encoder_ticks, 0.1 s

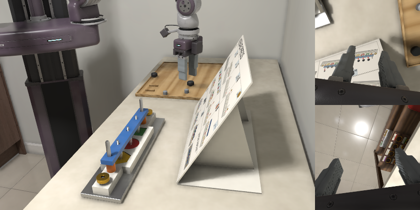R joints -16 -10 35 111 0 44 16, 332 -109 310, 0 0 -100, 0 100 0, 94. L joints 54 36 20 101 -1 24 -19, 281 491 142, -2 -2 -100, -56 83 0, 43. Torso joints 844. Base. Camera 1166 206 465, -89 17 -42, 22 97 -6
1865,1929,2445,3313,2048,2554,2231,94,2658,2459,2281,3202,2039,2315,1833,43,844,0,0,2048

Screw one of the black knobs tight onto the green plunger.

1864,1929,2445,3313,2047,2554,2233,94,2728,2499,2271,3156,2020,2321,1564,43,844,0,0,2048
